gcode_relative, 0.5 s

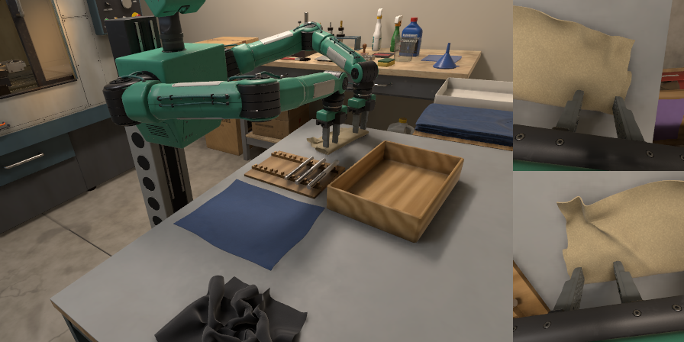R 542 180 30, 0 0 -100, 35 94 0, 40. L 603 342 30, 0 -1 -100, 35 94 -1, 40. Base. Camera 858 -877 514, -45 76 -48, 88 48 -6

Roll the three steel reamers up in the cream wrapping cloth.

T1 G91 G1 X4.5 Y-2.0 Z0.0 A0.0 B0.0 C0.0 S40.2
T2 G91 G1 X4.8 Y-1.3 Z-0.1
